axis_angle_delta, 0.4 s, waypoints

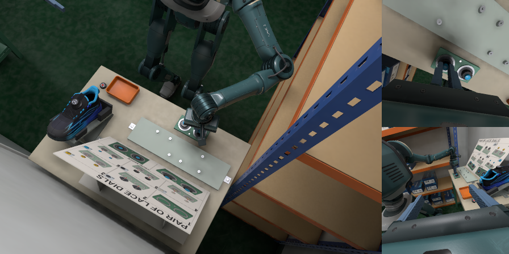R 325 -237 247, 6 97 -22, 100 -6 2, 110. L 459 344 40, 1 0 -100, 26 -97 0, 14. Base. Camera 778 473 1015, -30 -16 -94, -50 87 1

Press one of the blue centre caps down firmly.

right position: 0.0 0.0 0.0
left position: 0.0 0.0 0.4; rotation: -0.71 -0.69 0.14 0.1; gripper: 0.7
base: 0.0 0.0 0.0
